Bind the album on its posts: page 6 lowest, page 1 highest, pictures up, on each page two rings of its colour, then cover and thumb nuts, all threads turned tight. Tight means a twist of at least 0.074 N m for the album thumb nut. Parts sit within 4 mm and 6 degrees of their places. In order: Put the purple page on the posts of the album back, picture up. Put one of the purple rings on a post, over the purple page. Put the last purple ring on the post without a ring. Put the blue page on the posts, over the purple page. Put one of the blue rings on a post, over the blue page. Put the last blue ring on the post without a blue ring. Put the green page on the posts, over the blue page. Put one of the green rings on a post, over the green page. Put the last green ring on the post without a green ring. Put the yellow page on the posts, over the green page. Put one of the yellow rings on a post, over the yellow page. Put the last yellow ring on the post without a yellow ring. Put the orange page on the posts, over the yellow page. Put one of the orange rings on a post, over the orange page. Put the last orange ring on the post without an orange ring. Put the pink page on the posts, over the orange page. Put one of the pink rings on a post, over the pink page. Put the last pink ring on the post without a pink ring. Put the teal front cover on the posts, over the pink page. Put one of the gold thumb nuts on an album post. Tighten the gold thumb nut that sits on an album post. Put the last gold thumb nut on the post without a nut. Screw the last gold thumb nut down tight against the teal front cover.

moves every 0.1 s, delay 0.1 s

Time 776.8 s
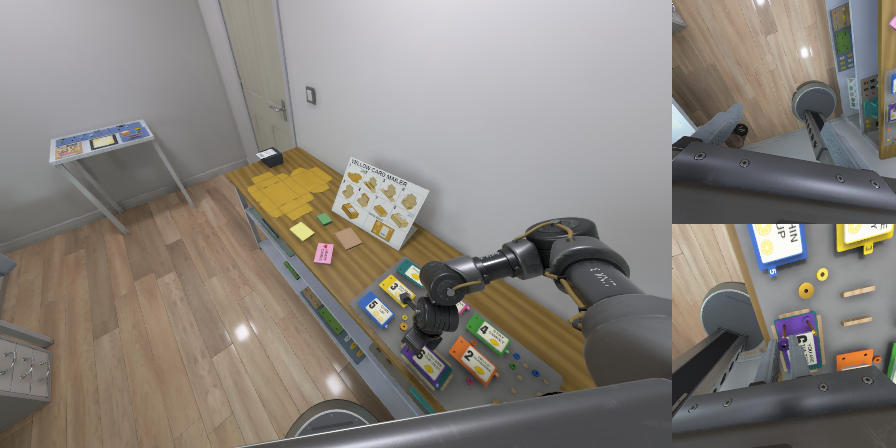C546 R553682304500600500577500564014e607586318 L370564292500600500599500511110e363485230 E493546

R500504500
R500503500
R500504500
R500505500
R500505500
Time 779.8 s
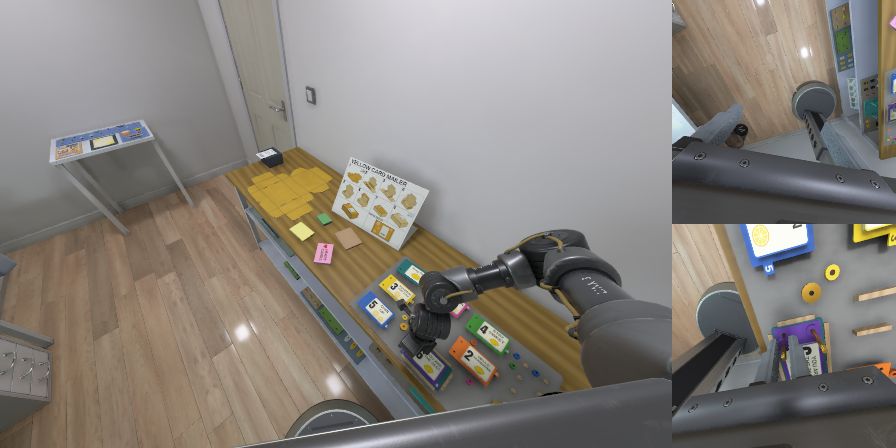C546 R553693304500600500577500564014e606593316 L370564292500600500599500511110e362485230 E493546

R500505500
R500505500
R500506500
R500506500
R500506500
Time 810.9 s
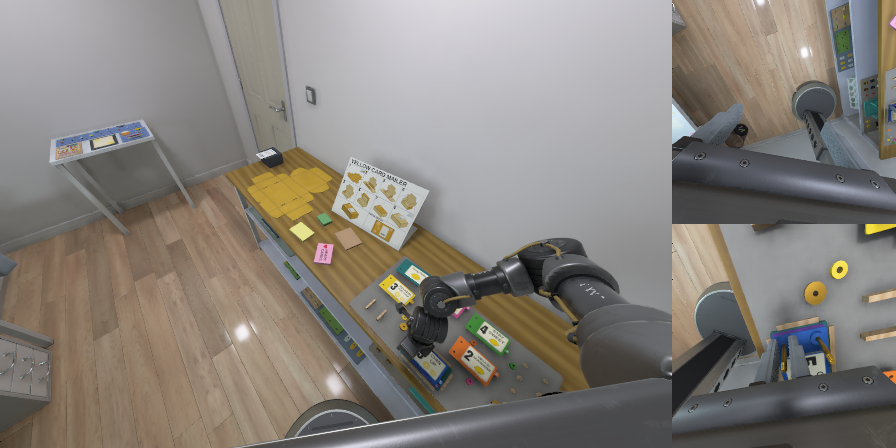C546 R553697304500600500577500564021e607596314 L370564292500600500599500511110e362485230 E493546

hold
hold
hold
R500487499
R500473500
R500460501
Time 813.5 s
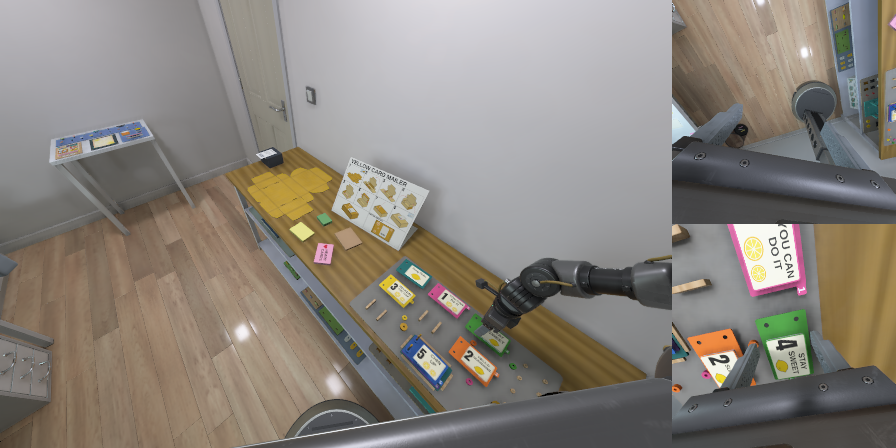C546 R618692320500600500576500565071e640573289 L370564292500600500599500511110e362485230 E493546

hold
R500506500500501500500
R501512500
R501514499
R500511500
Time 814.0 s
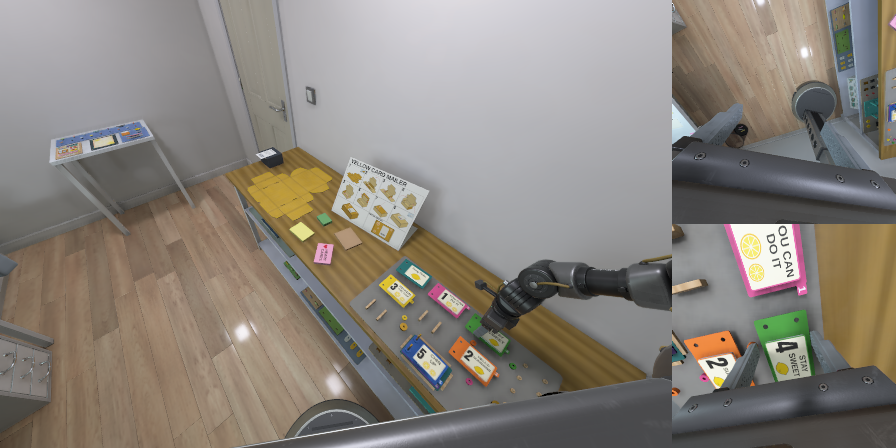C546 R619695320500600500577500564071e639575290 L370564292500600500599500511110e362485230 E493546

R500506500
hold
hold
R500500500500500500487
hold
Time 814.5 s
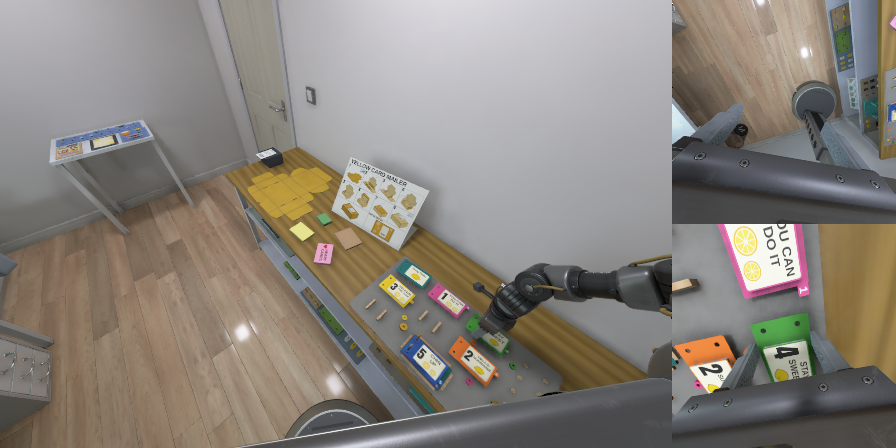C546 R619697320500600500577500564071e638577290 L370564292500600500599500511110e362485230 E493546

hold
hold
hold
hold
R497491499
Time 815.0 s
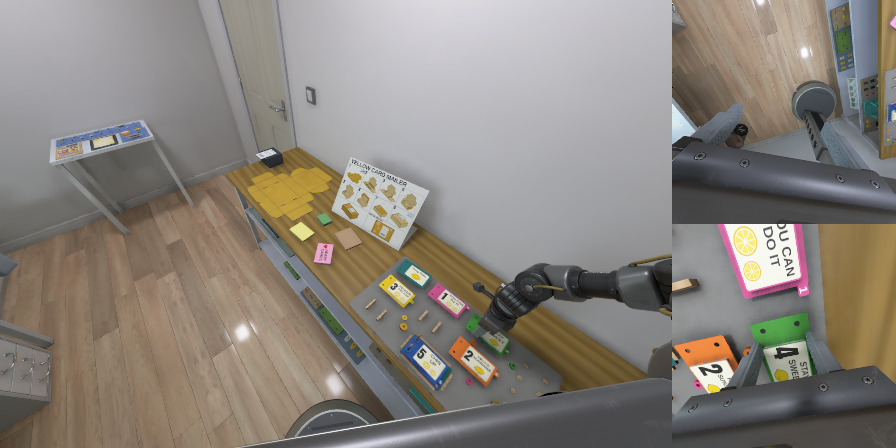C546 R619697320500600500577500564060e638577290 L370564292500600500599500511110e362485230 E493546

R491482497
R480477494
R469477490
R460478487
R457481486
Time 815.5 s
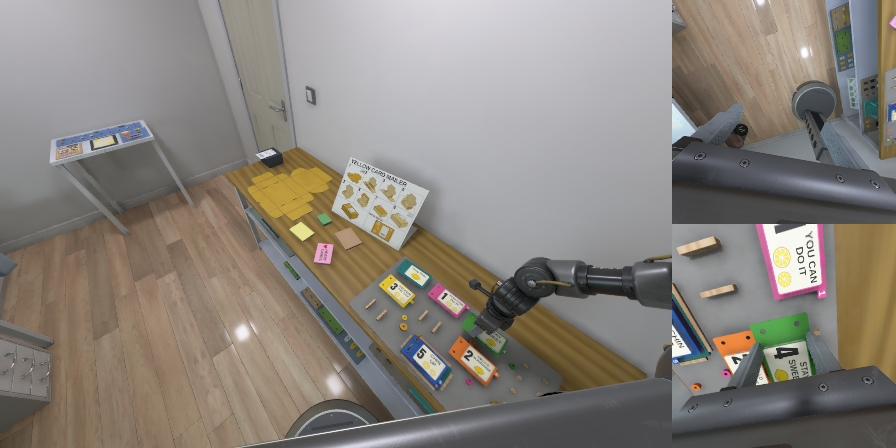C546 R606687316500600500577500564060e640572289 L370564292500600500599500511110e362485230 E493546

R454483486
R453484486
R453485485e482504525
R453486486
R452487485
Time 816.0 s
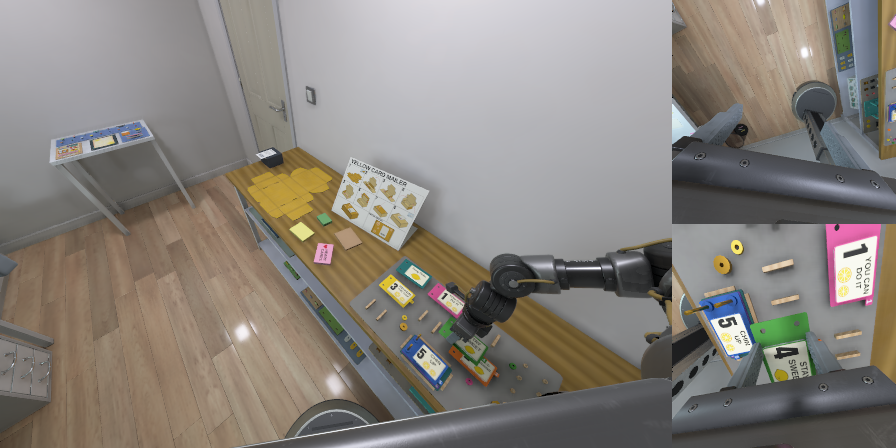C546 R582678309500600501577500564060e633574300 L370564292500600500599500511110e362485230 E493546

R453491485
R458499487
R464507489
R477513492
R489515496
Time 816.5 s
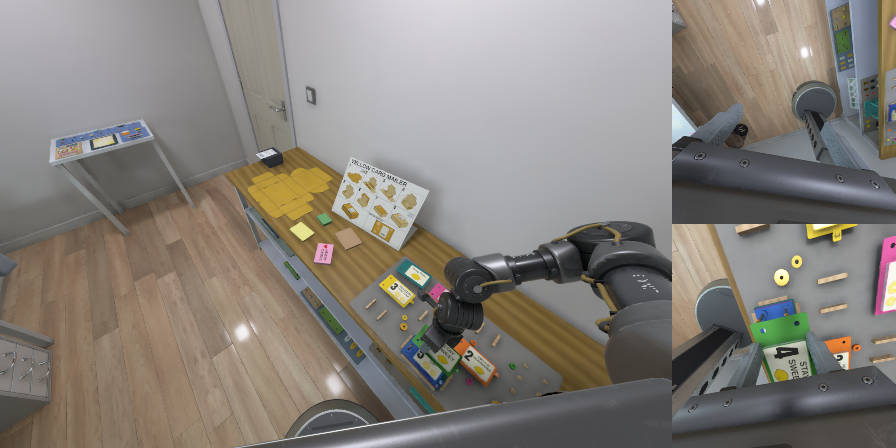C546 R563679303500600500577500564060e618583312 L371564292500600500599500511110e363485230 E493546

R497511498
hold
hold
hold
hold
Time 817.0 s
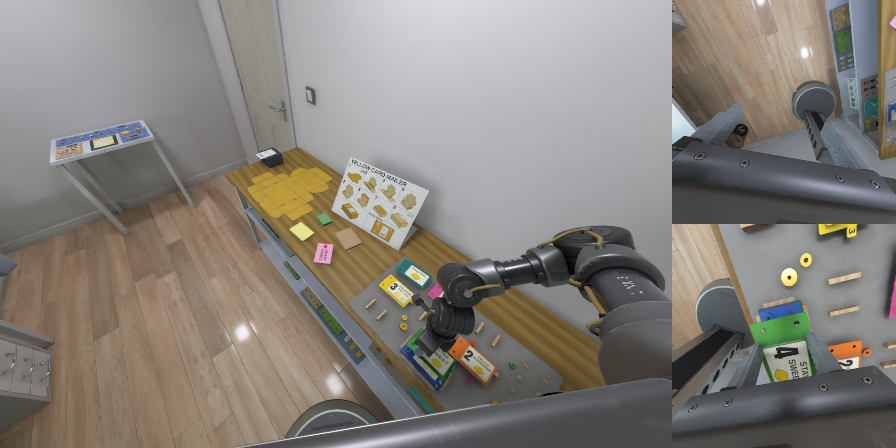C546 R561681302500600500577500564060e616585312 L370564292500600500599500511110e362485230 E493546

R500501501
R500503500
R501504500
R501504500
R500504500
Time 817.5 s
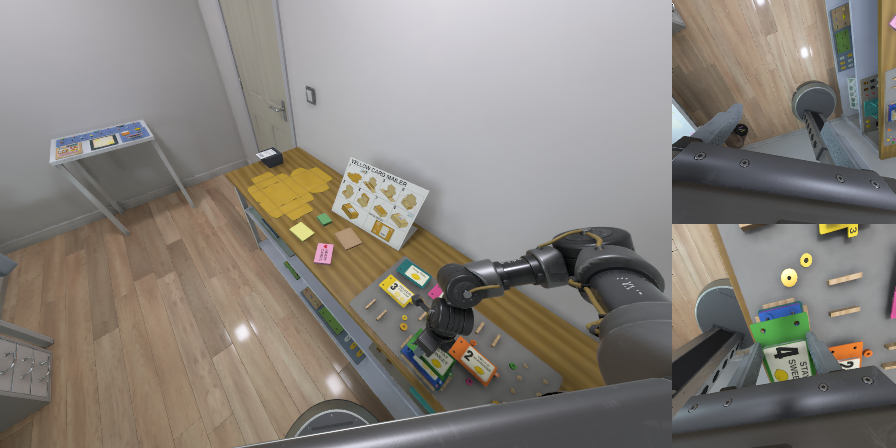C546 R562683303500600500577500564060e616585312 L370564292500600500599500511110e362485230 E493546

R499504499
R500504499
R500504500
R501505500
R500505500
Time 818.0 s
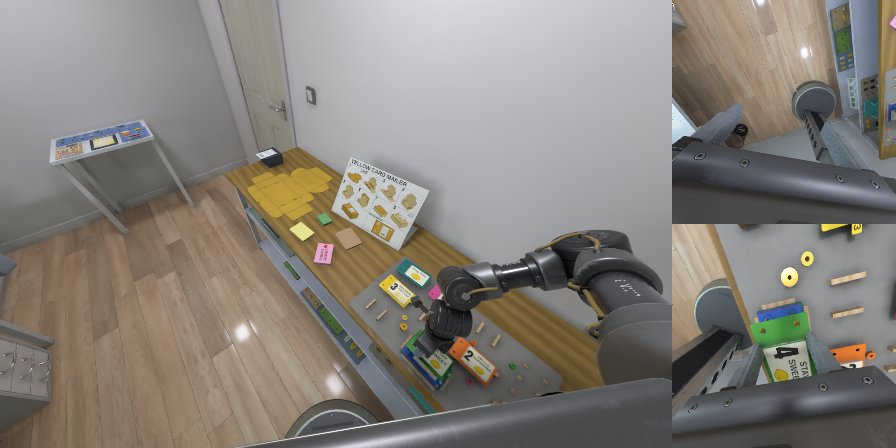C546 R562685303500600500577500564060e616587311 L370564292500600500599500511110e362485230 E493546

R500505500
R499505500
R500506500e498501501
R500506500
R500505500
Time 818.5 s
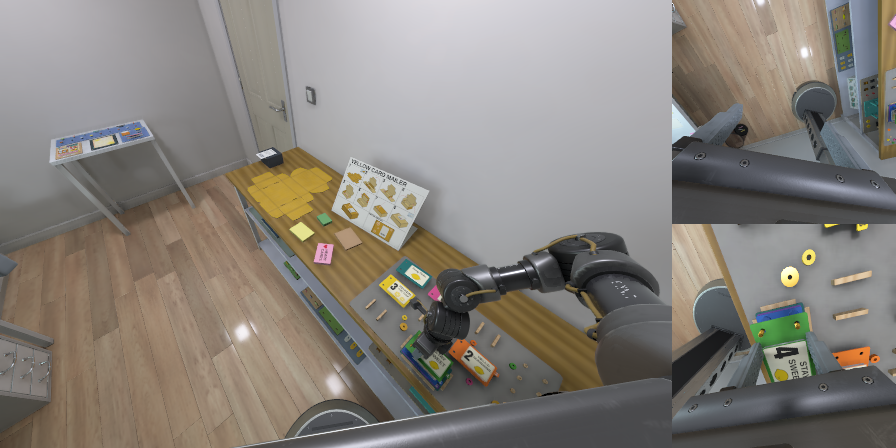C546 R562688303500600500577500564060e616588311 L370564292500600500599500511110e362485230 E493546

R500505499
R500505500
R500505500
R500505500
R500505500
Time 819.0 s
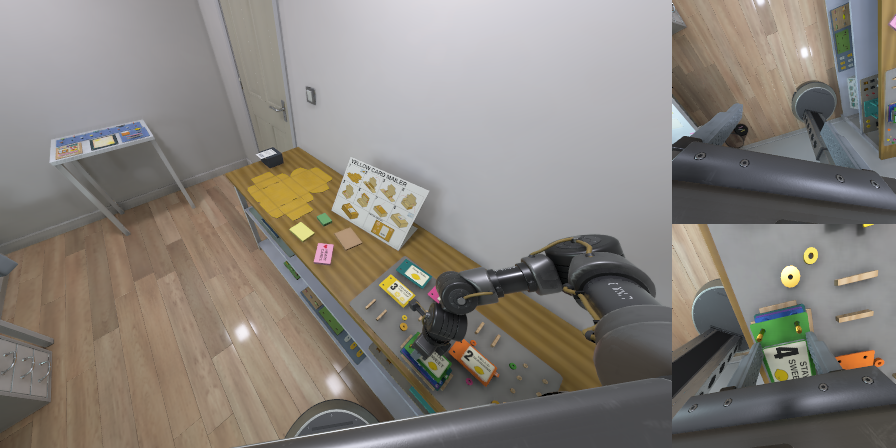C546 R561691303500600500577500564060e615590311 L370564292500600500599500511110e362485230 E493546

R500505500
R500506500
R500506500
R500505500
R500505500
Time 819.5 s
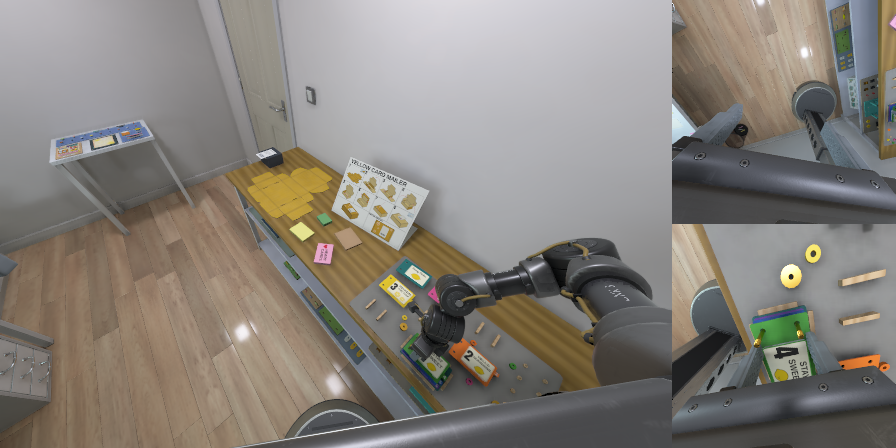C546 R561694303500600500577500564060e615591310 L370564292500600500599500511110e362485230 E493546

R501505500500500500508
hold
R500501500
hold
hold
R500500499
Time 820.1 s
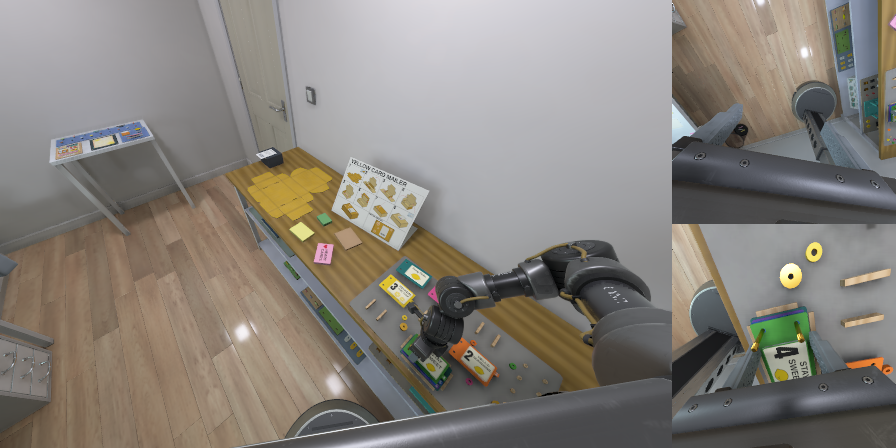C546 R561695303500600500577500564068e615592310 L370564292500600500599500511110e362485230 E493546

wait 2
R500500500
R500498500
R500489500
R500477500
R501466501
R503460500
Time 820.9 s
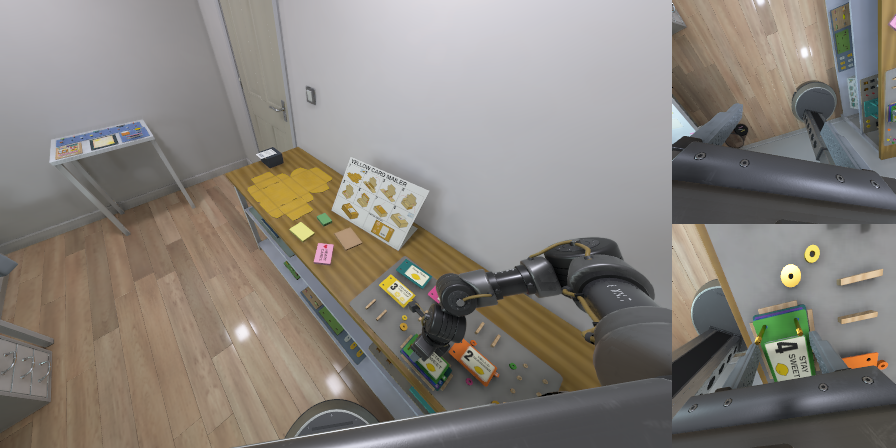C546 R561689302500600500577500564068e616588311 L370564292500600500599500511110e362485230 E493546

R512465498
R524474496500500500460
R537487495500500500460
R548497494500500500461e542480462
R552505492
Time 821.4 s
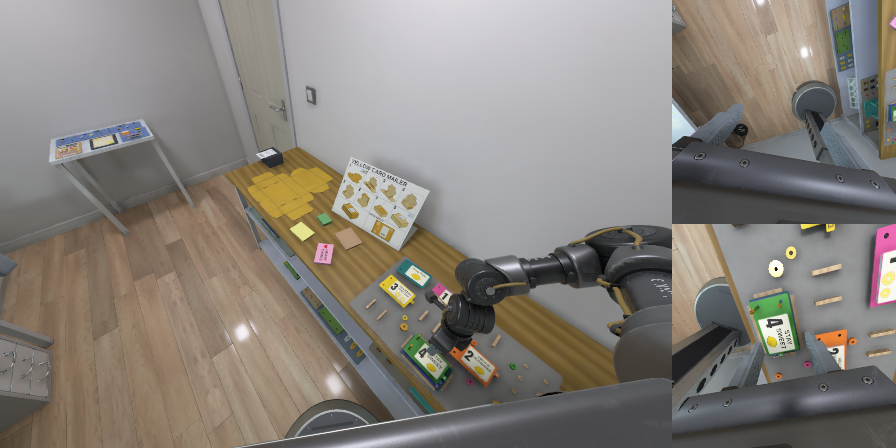C546 R573675301500600500577500564043e631576301 L371564292500600500599500511110e363485230 E493546

R553508492
R552510492
R551510493
R552511493
R551511493
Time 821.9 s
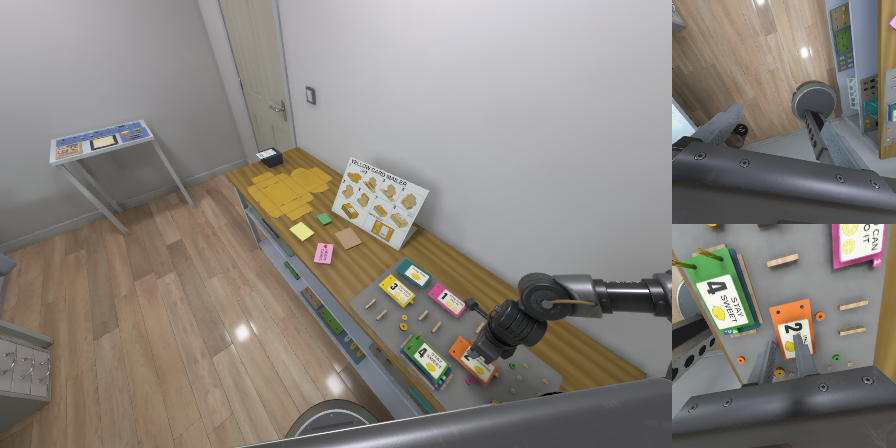C546 R601680297500600500577500564026e646569278 L370564292500600500599500511110e362485230 E493546

R551512493
R551513493
R547516493
R542518494
R529519496
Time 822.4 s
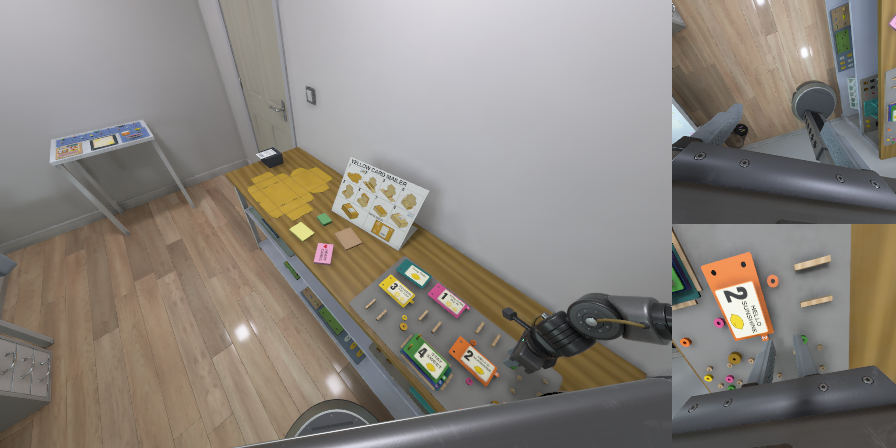C546 R626687293500600500577500564026e650565268 L370564292500600500599500511110e362485230 E493546

R516518498
R506511499
R502504500
hold
hold
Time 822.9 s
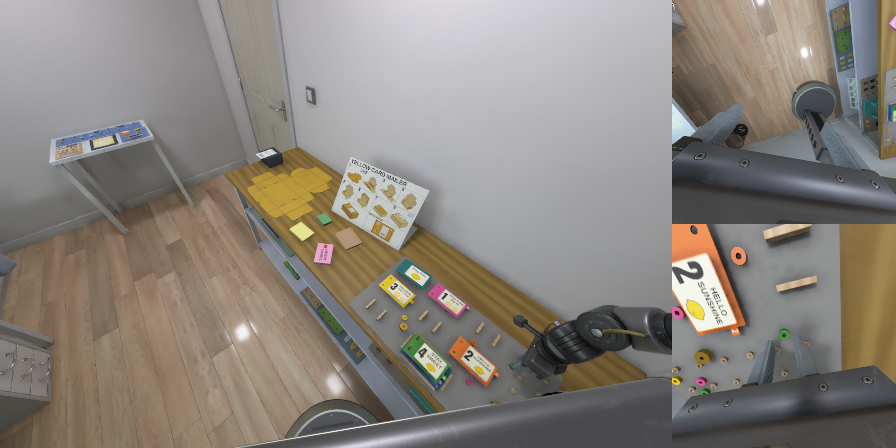C546 R633693292500600500577500564026e649568269 L370564292500600500599500511110e362485230 E493546

R499505500
R499510500e496506510
R499515500e494510513
R500515502e495509509
R500512499
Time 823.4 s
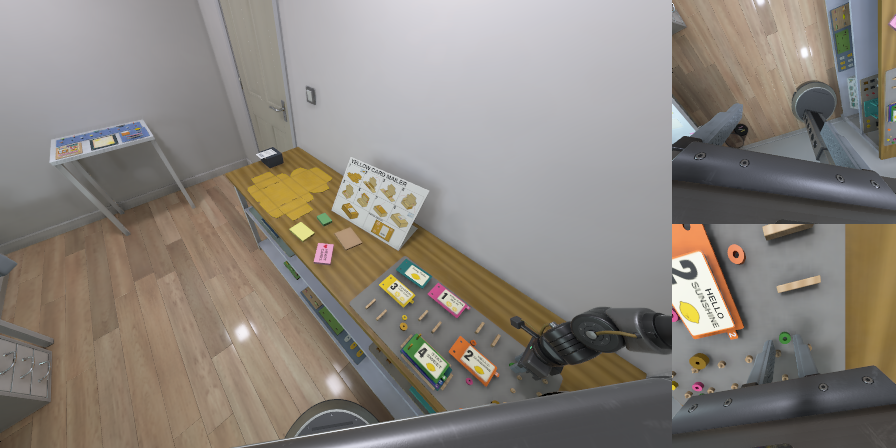C546 R632698292500600500577500564026e647571273 L370564292500600500599500511110e362485230 E493546

R500508500
R500504500
hold
hold
R500500500500500500486
hold
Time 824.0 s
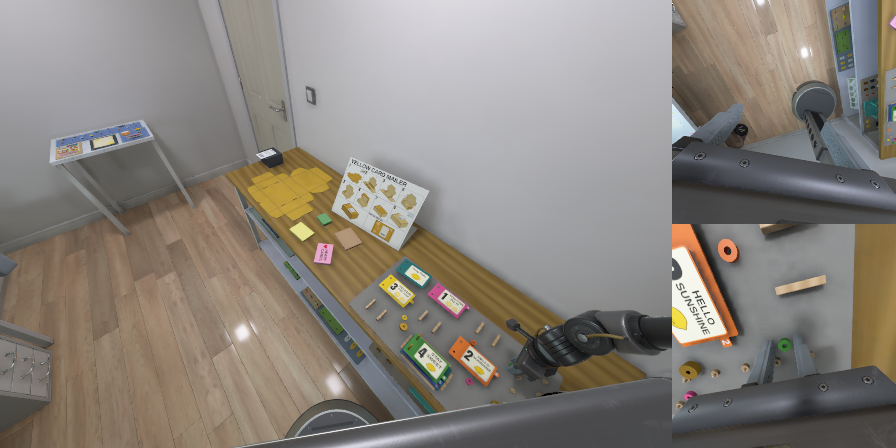C546 R633701292500600500577500564026e647573274 L370564292500600500599500511110e362485230 E493546

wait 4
R500500500500500500495
hold
hold
R496489501
R490479502
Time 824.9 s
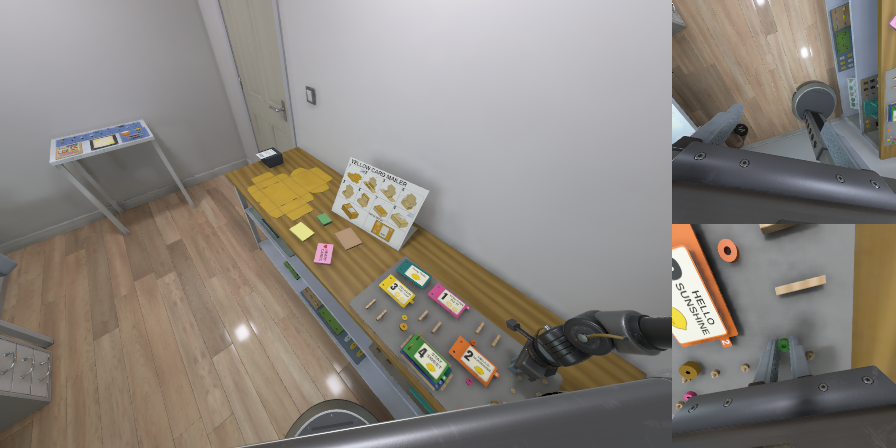C546 R632700292500600500577500564015e647572273 L370564292500600500599500511110e362485230 E493546

R476474506
R461475509
R451479513
R447483515499500500500
R445486515
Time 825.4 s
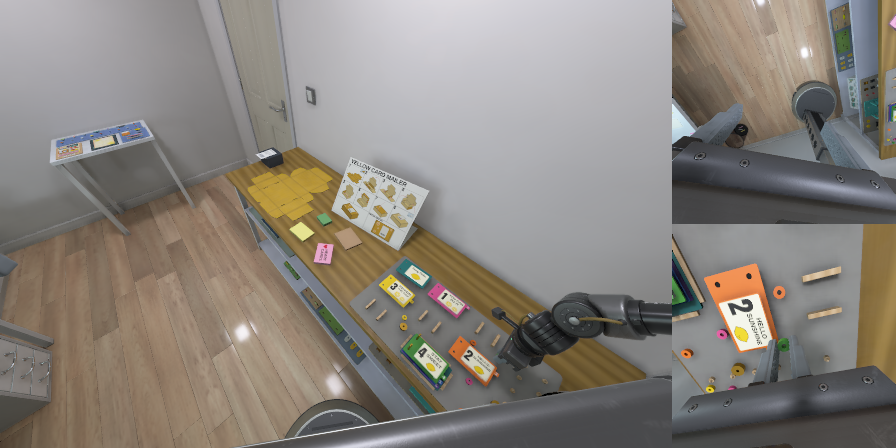C546 R612688298500600500577500564015e646570277 L370564292500600500599500511110e362485230 E493546

R446487514
R445486514e477511540
R445486513e472510544
R445487514
R446489514
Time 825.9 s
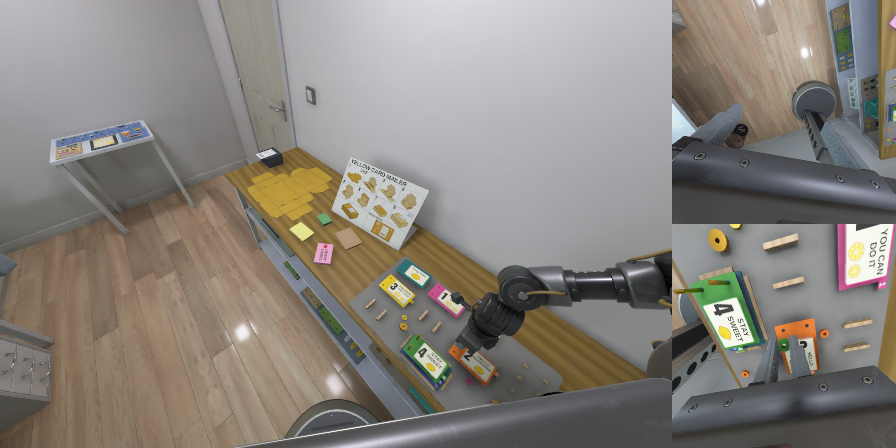C546 R583681305500600500577500564015e634576297 L370564292500600500599500511110e362485230 E493546

R447492513
R451497513
R465505509
R479511505
R491509501
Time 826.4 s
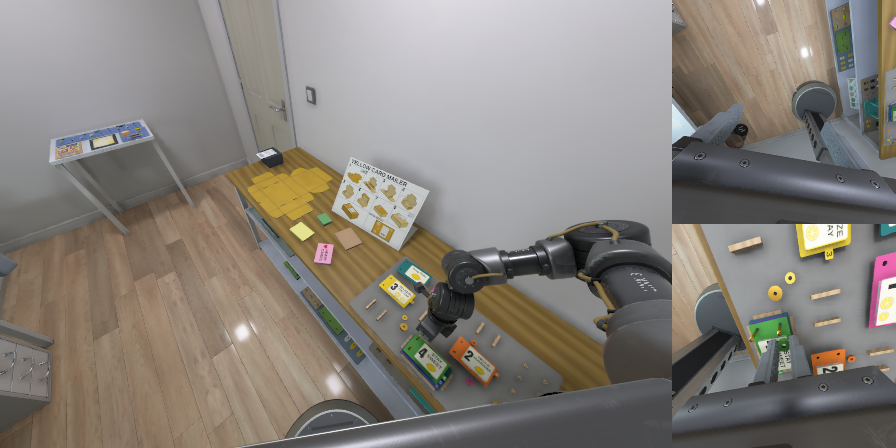C546 R563681311500600500577500564015e617582313 L371564292500600500599500511110e363485230 E493546

hold
hold
R500500500
hold
R500502501
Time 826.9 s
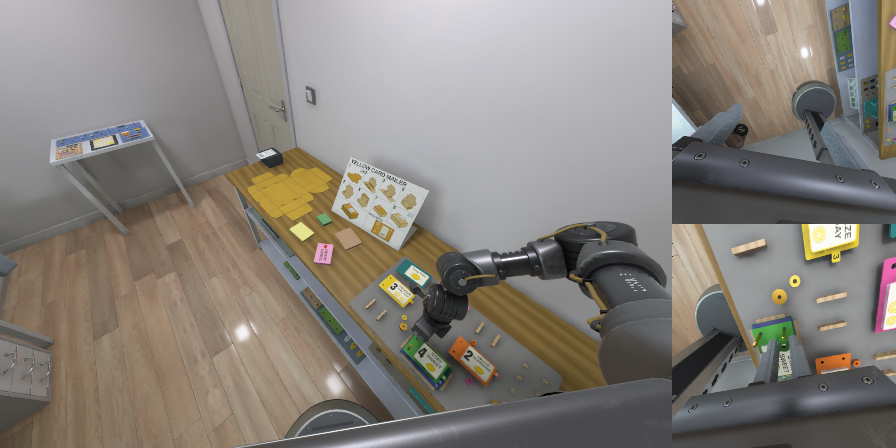C546 R562682311500600500577500564015e616583314 L370564292500600500599500511110e362485230 E493546

R501503500
R501504500
R500504500
R500504500
R500504499
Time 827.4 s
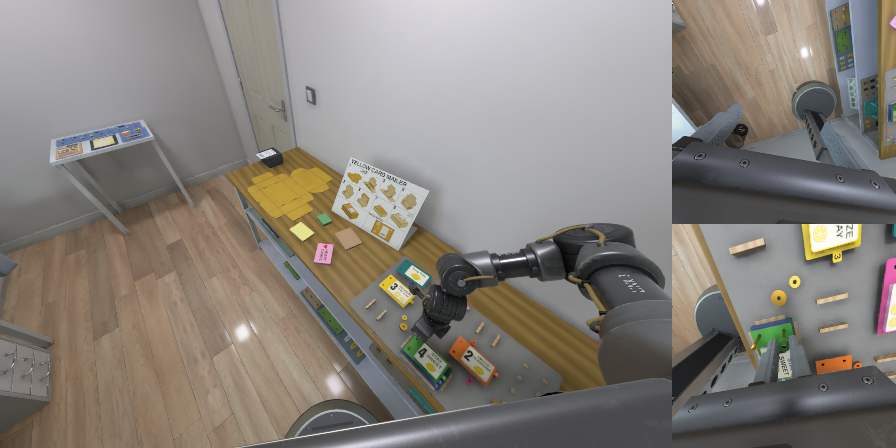C546 R562684311500600500577500564015e616584313 L370564292500600500599500511110e362485230 E493546

R500504499
R500505500
R500505500e497501502
R500506500
R500505500
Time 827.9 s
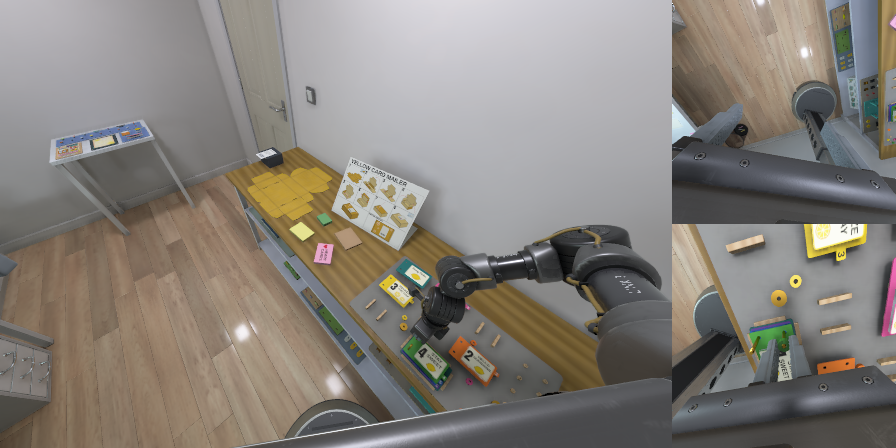C546 R562686311500600500577500564015e615585313 L370564292500600500599500511110e362485230 E493546

R500506500
R500505500
R500505500
R500506500
R500506500
